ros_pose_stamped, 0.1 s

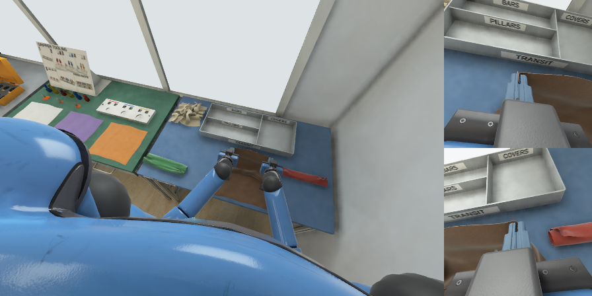R 541 -108 111, 81 0 -58, 0 -100 0, 3. L 539 101 112, 82 0 -58, 0 -100 1, 3. Base. Camera 95 20 896, 49 15 -86, 29 -96 0
right_pose: {position: {x: 0.5411, y: -0.1080, z: 0.1110}, orientation: {x: -0.889, y: -0.002, z: -0.458, w: 0.002}}
right_gripper: {position: 0.0027}
left_pose: {position: {x: 0.5390, y: 0.1007, z: 0.1117}, orientation: {x: 0.889, y: 0.003, z: 0.459, w: 0.002}}
left_gripper: {position: 0.0027}
base: {forward: 0.0000, left: 0.0000, turn_left: 0.000}

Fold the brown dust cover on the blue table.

right_pose: {position: {x: 0.5435, y: -0.1084, z: 0.1007}, orientation: {x: -0.890, y: -0.001, z: -0.456, w: 0.003}}
right_gripper: {position: 0.0006}
left_pose: {position: {x: 0.5414, y: 0.1004, z: 0.1014}, orientation: {x: 0.889, y: 0.003, z: 0.459, w: 0.001}}
left_gripper: {position: 0.0000}
base: {forward: 0.0001, left: 0.0000, turn_left: 0.000}
